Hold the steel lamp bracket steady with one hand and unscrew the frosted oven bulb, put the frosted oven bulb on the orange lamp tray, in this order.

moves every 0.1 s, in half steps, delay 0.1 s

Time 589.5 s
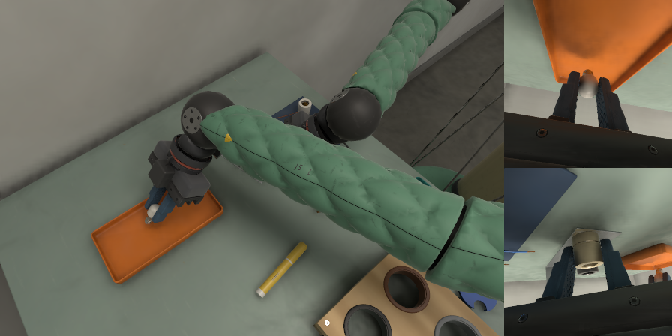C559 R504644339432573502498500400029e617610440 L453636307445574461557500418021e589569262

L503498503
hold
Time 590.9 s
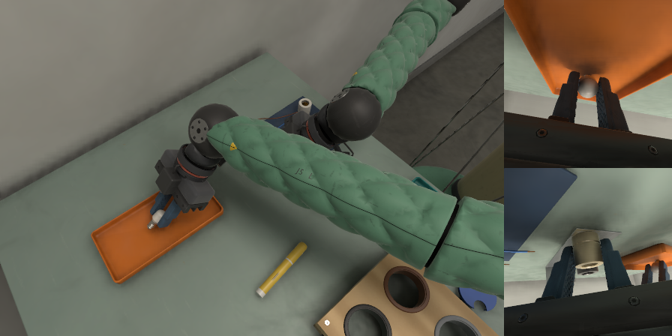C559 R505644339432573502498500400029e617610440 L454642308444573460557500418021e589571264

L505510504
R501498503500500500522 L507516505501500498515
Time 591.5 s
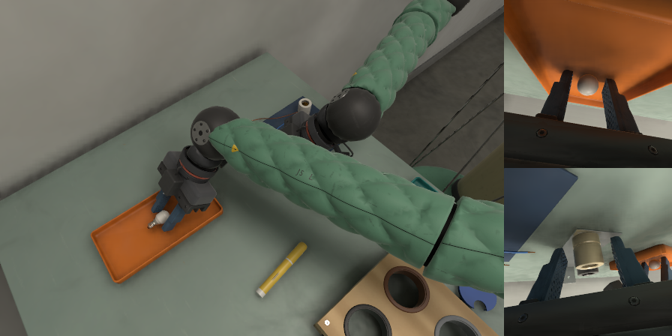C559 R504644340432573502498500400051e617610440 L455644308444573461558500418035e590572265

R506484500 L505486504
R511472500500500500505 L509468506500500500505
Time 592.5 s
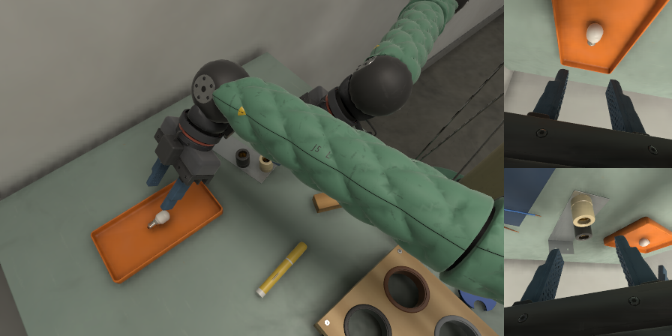C559 R510626339432573502498500400060e617610442 L459622311444573461557500418045e590566256

hold
L501496503
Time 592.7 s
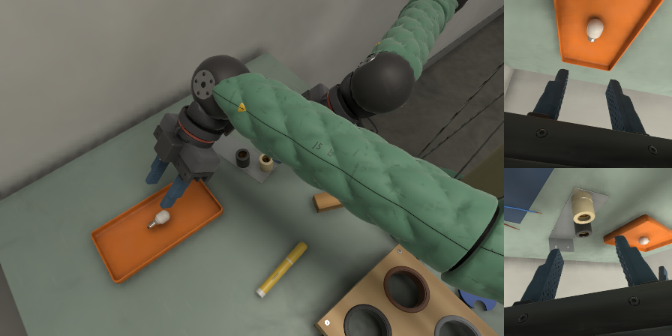C559 R510626339432573502498500400060e618610442 L459622311445573461557500418045e590566256

R502496501
hold
R503494503
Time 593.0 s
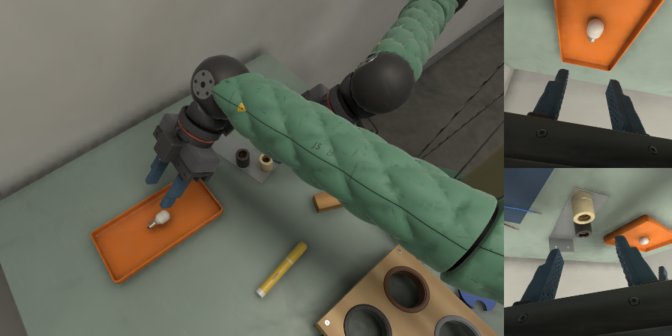C559 R510626339432573502498500400060e618610441 L459622311445573461557500418045e590566256

R503494503
L501496503
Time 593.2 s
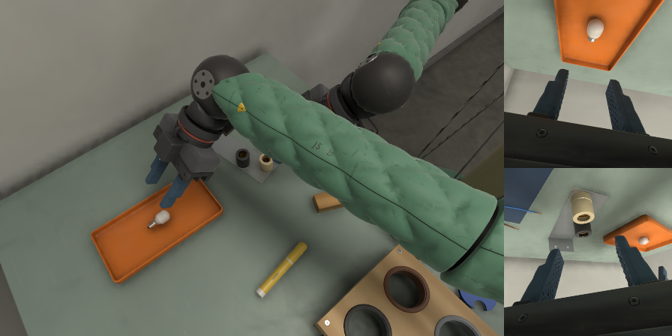C559 R510626339432573502498500400060e618610441 L459622311445573461557500418045e590566256

hold
hold
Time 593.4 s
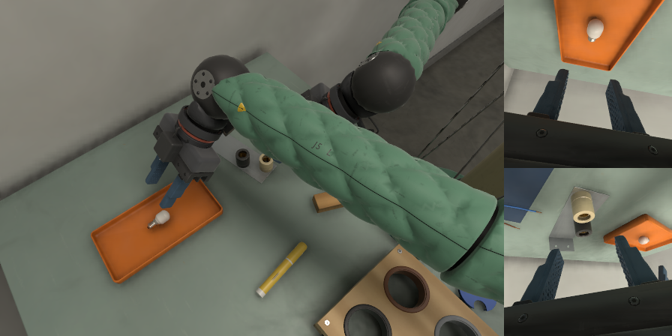C559 R511626339432573502498500400060e618610441 L459622311445573461557500418045e590566256

hold
hold
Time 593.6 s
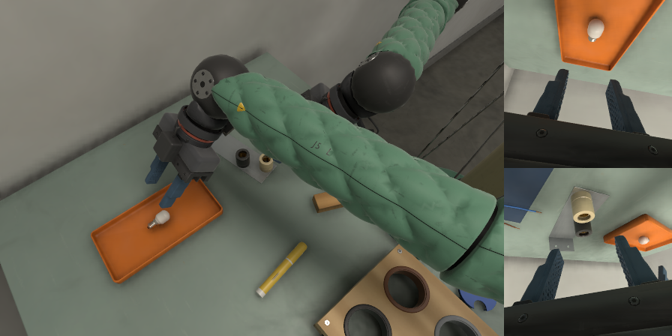C559 R511626339432573502498500400060e618610441 L459622311445573461557500418045e590566256

hold
hold
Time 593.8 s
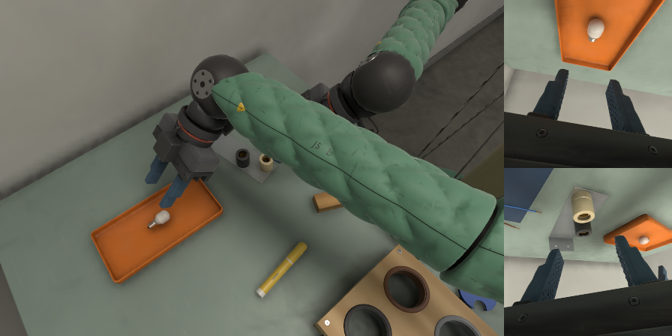C559 R511626339432573502498500400060e618610441 L459622311445573461557500418045e590566256

hold
hold
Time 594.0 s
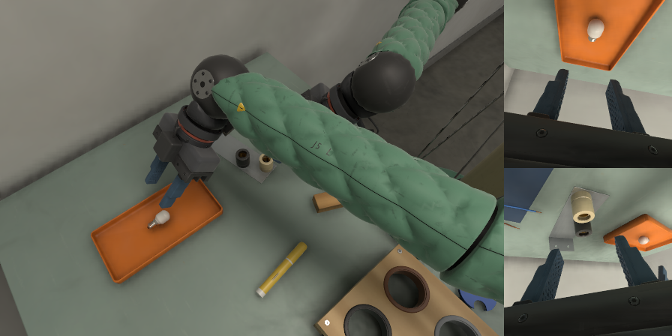C559 R511626339432573502498500400060e618610441 L459622311445573461557500418045e590566256

done
